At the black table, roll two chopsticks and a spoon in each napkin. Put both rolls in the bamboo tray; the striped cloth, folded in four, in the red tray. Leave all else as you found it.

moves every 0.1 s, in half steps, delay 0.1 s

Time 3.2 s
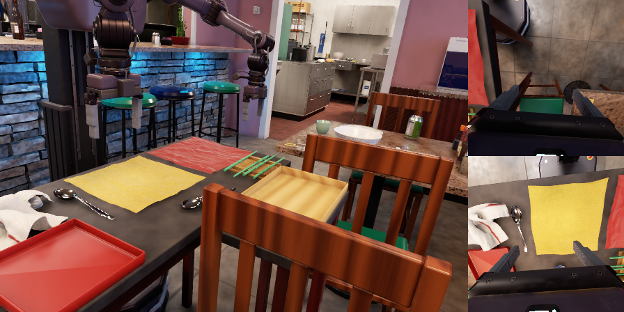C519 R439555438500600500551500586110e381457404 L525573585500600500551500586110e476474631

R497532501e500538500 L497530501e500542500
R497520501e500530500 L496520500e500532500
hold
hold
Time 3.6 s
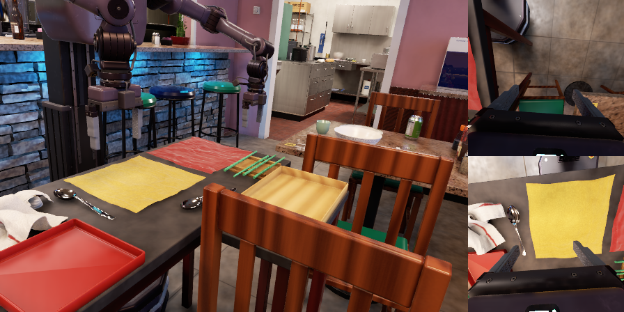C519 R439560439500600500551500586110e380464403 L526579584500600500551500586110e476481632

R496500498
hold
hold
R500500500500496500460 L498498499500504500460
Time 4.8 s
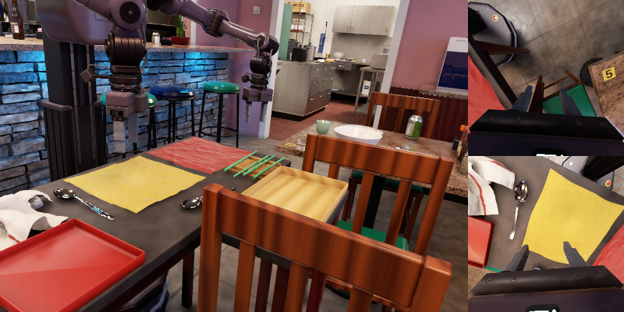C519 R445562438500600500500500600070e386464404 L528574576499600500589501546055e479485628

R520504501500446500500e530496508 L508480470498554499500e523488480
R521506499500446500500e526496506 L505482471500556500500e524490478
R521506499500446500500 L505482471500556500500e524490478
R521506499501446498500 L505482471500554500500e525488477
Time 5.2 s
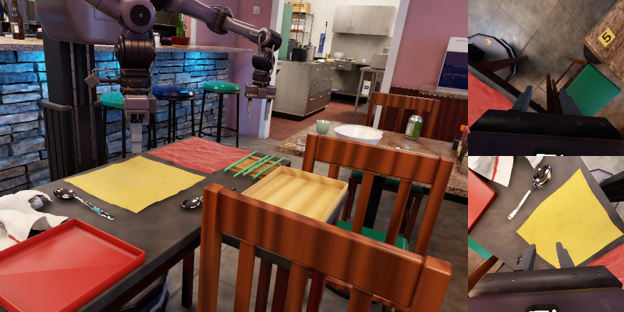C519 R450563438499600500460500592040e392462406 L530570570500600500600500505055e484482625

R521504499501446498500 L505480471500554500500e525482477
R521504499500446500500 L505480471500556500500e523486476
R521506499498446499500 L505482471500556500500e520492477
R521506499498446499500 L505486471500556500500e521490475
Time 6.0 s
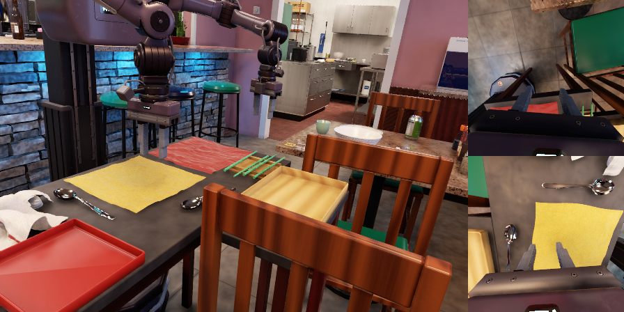C519 R461566437500600500405500532040e402460409 L533564557500600500570501428055e492475616

R521506499500446500500 L503496470498554499500e520492470
R521504499500446500500 L506494470500554500500e521486466
R520504501500448500500 L508494470500556500500
R521506499500448500500 L505496471500556500500
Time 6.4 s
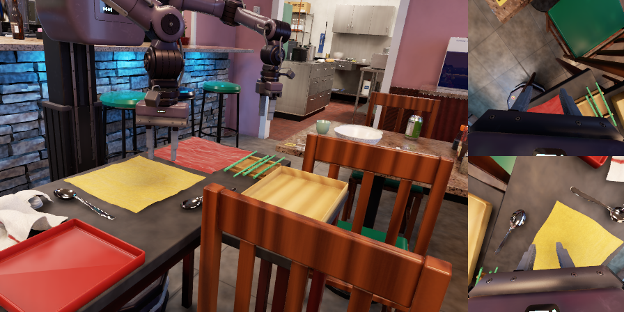C519 R466568437499600500400499491040e407459412 L535563550500600500534500406055e496473610

R521504499501446498500e529490519 L503496470501556498500e517490466
R521504499501446498500 L506496470499556497500e517486466
R521504499498448499500 L506496470498556499500e514490467
R520506501498446499500e522512513 L505496471500556500500e516494463
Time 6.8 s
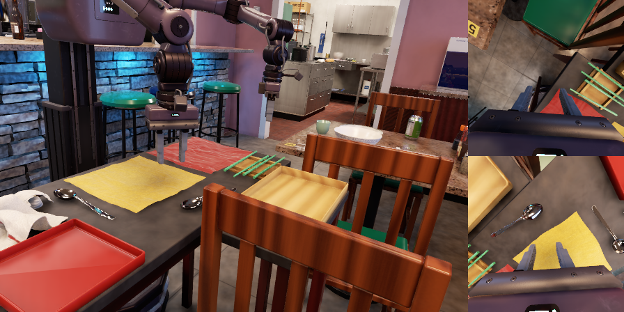C519 R471569437500600500412500452040e413457415 L537563544500600500491500400055e499471604

R521506499500446500500e519518512 L506496470500556500500
R519506498500446500500 L506498470500554500500
R521504499501446498500 L505500471501554498500
R521504499500446500500e520510514 L504506473502556496500
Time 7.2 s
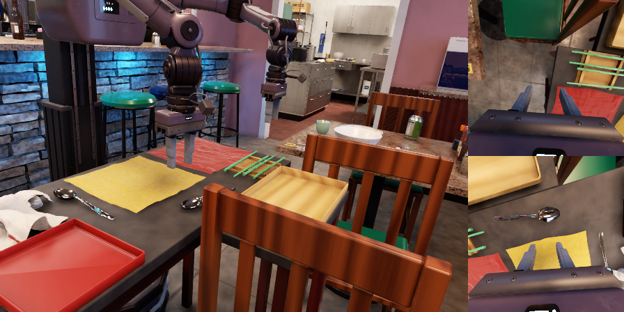C519 R476571437500600500440500420040e417458418 L539563537500600500450500413055e502470597

R521504499500446500500e520516514 L504510473500556496500
R520506501500446500500e522510518 L504510473499554497500
R520504501500446500500e521512517 L505510471502554496500
R521504499500446500500e518516513 L505512471502556496500
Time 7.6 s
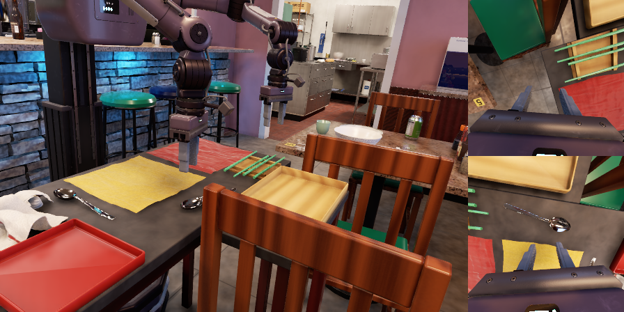C519 R482572437499600500477500403040e421459421 L541565531502600500419502441055e503470591

R521506499501446498500e517518515 L505510471500556496500
R519506498501446498500e516516512 L503510470500556496500
R518504500500446500500e519518516 L503512472502554496500
R521504499500446500500e523514520 L504510473502554496500
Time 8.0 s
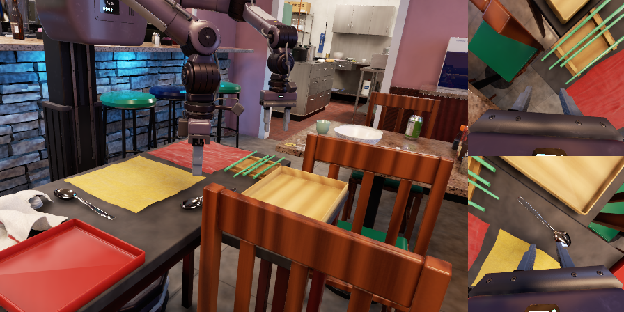C519 R487573436500600500519500402040e424462424 L542568524505600499402505481055e504469585

R520506501500446500500e523516520 L504512473499556497500
R521504499498446499500e521516521 L505510471499556497500
R519504498500448500500 L504510473500554496500
R518504500501452498500e519512520 L504508473500550496500
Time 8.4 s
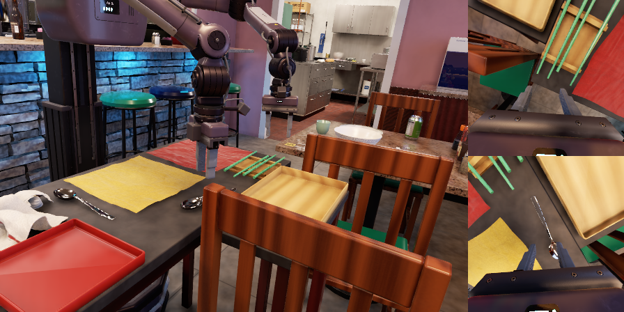C519 R492575436500600500557500418040e428465427 L544571518506600497403507523055e505469579

R515504501501458498500e517512520 L503508477502544496500
R507502499500472500500e513508518 L501504485501530498500
R503498499500486500500 L499502493500516500500
R500496500498494499500
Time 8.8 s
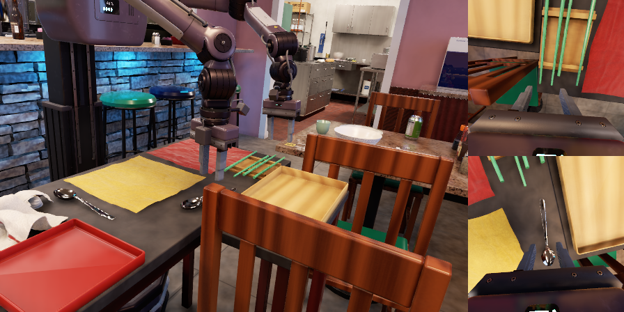C519 R495576436500600500576500436040e431466430 L545573514507600496413508549055e505469574

R497498501 L496498500
R496500500500500500500
R496500500
hold
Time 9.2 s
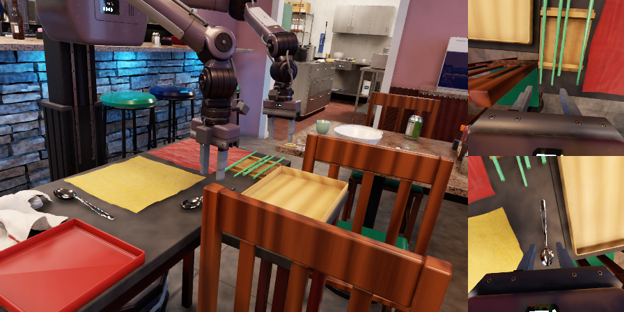C519 R495576436500600500577500437040e431466431 L545573514507600496414508551055e505469573

hold
R496498500 L496498500
R493496501 L493496501
hold
hold
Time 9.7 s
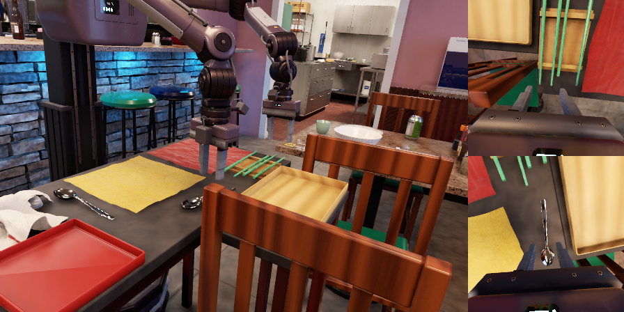C519 R495575436500600500577500437040e431465431 L544573514507600496414508551055e505469574

hold
R498502499 L499500502
R497506501 L497504501
R496512500 L498514499
R496520500 L498522499
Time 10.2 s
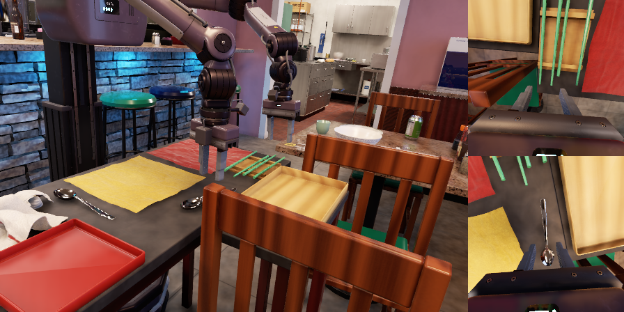C519 R495576436500600500577500437040e431466431 L545573514507600496414508550055e505469574

R496528500e505536509 L499530497499500497500
R496534500e502544510 L499534497
R496538500501502498500 L498536499
R497536501 L499534497
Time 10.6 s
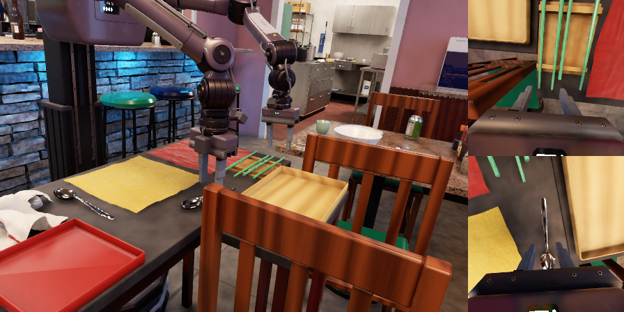C519 R495582436500600500577500437040e431472431 L545580513508600495414509550055e505473571

R497530501 L498532499
R495522502 L498526499
R495514502 L498514499
R496506500 L497506501
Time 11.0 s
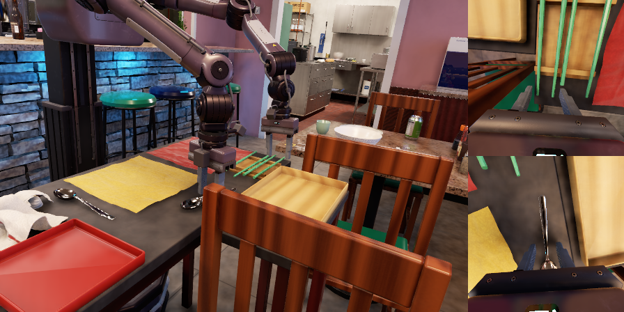C519 R494590436500600500577500436040e432477433 L545588513508600495414509550055e504477568

hold
R498498499
hold
hold
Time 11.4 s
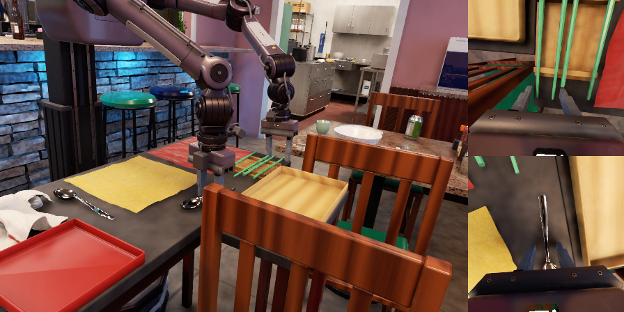C519 R494591436501600500577500436040e432478434 L545589513508600495414509550055e504478568

R495498502500500500497 L498498499500500500497
hold
L496498500
R498498499
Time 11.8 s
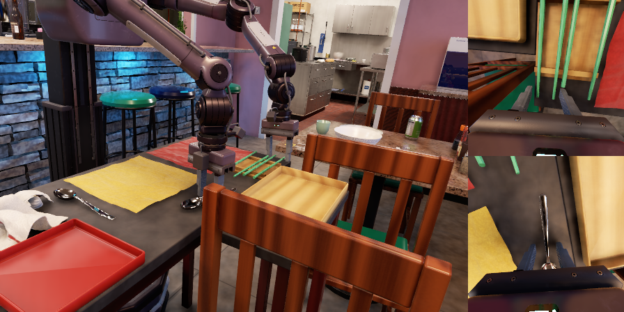C519 R494591436500600500577500436040e432478434 L545589513508600495414509550055e504478568

R498498499500500500497
L497498501500500500497
R496500500500500500497
L497498501500500500497
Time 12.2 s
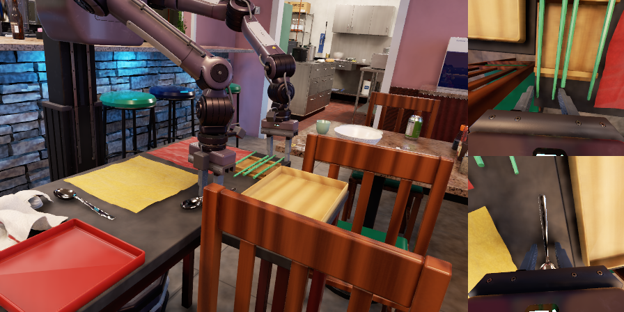C519 R494591436500600500577500436034e432478434 L545589513508600495414509550049e504478568

R497498501500500500497
L497496501500500500497
R497498501500500500497
R496498500 L496498500501500498497
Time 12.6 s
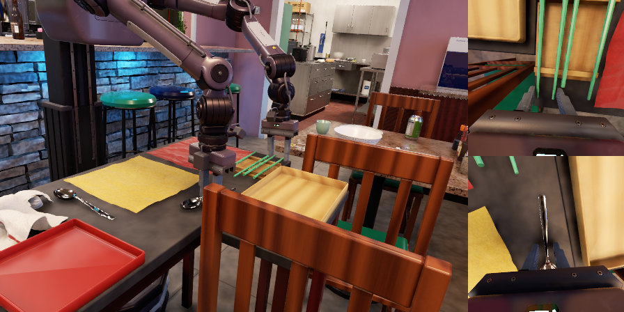C519 R494591436500600500577500436028e432478434 L545589513508600495414509550043e504478568

R496498500500500500497
L497498501500500500497
R497498501500500500497
L497498501500500500497
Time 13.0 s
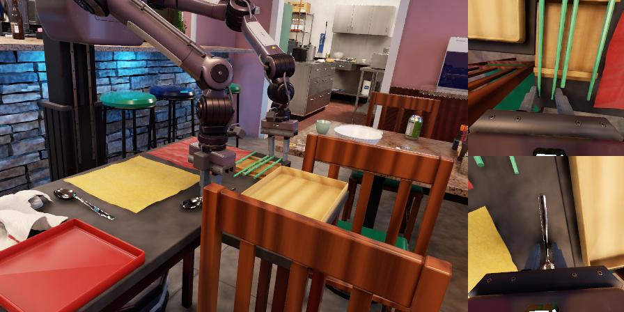C519 R494591436500600500577500436022e432478434 L545589513508600496414509550037e504478568

R496498500500500500497
R496498500 L497498501500500500497
R496498500500500500497
L496498500500500500497
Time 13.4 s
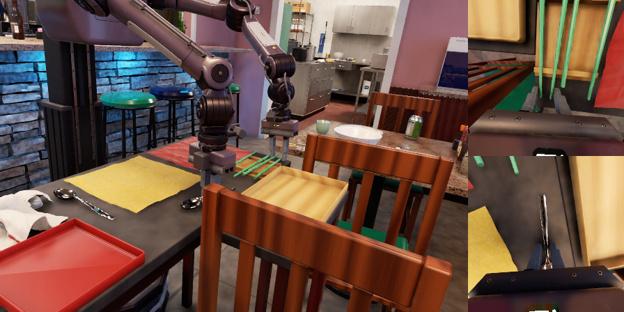C519 R494591436500600500577500436016e432478434 L545589513508600496414509550031e504478568

R497498501500500500497
L497496501500500500497
R496498500500500500497
R496498500 L497498501500500500497
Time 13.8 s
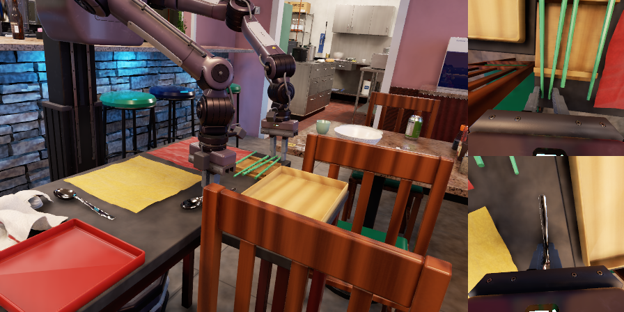C519 R494591436500600500577500436010e432478434 L545589513508600496414509550025e504478567

hold
L497498501501500498497
hold
L497498501500500500497
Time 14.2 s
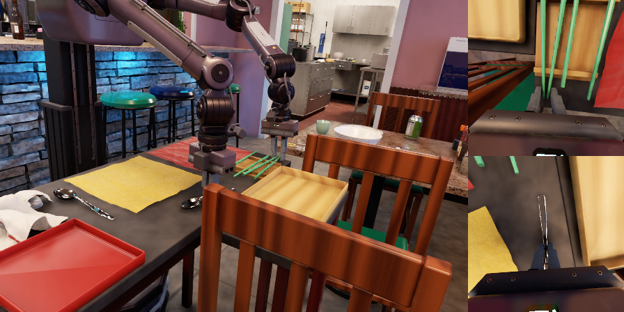C519 R494591436500600500577500436007e432478434 L545589513508600496414509550019e504478567

hold
L496498500500500500497
hold
hold
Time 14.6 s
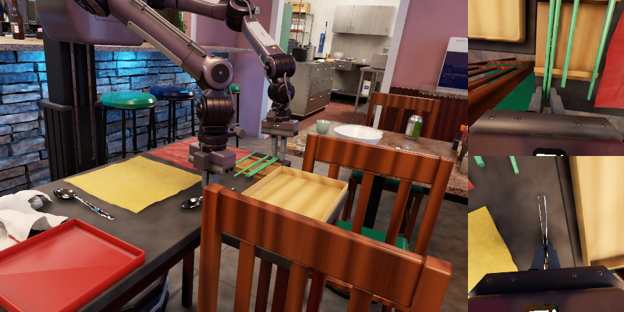C519 R494591436500600500577500436007e432478434 L545589513508600496414509550016e504478567

hold
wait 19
R497498501499500497497 L497498501498500499495
hold
R496498500500500500500 L497498501500500500500
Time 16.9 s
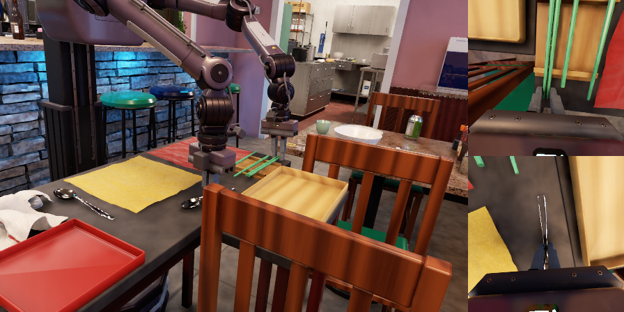C519 R494591436501600500577499436007e432478434 L545589513508600495414509550016e504478568

R496498500500500500505 L497496501
R496496500 L497492501
R497492501500500500505 L497486501
R497484501500500500505 L495470502
